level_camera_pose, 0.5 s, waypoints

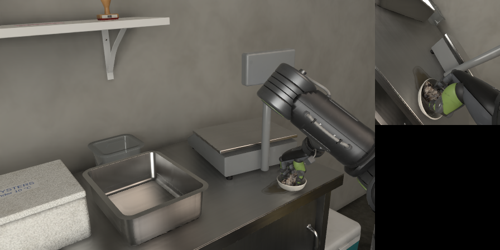R 306 528 943, 10 99 9, -63 0 78, 27, tips 15 28 113, 25 72 114, 6 69 115, -11 65 111, -28 66 100. Camera 564, -1 34 94, 100 4 0
R576632486510599509437500578027t500500500i500500500m500500500r500500500l500500500

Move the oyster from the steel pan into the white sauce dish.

R576627486505600506438498578039t500493500i500508500m500508500r500509500l500508499
